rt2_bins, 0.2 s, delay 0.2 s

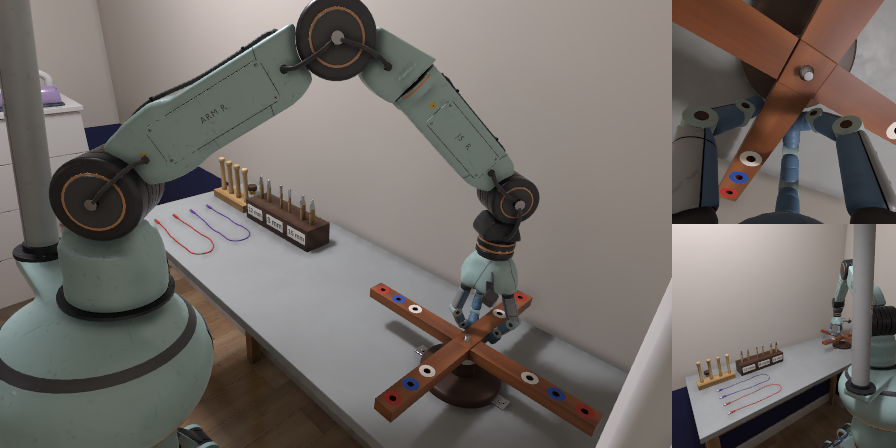R 410 -391 75, -5 -2 -100, 6 100 -3, 22, tips 0 -30 146, 6 12 141, -5 12 140. Base. Camera -211 -629 575, 65 62 -44, 70 -71 3

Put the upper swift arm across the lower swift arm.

0 128 128 128 128 128 128 167 128 121 128 140 133 131 116 133 131 128 128 128
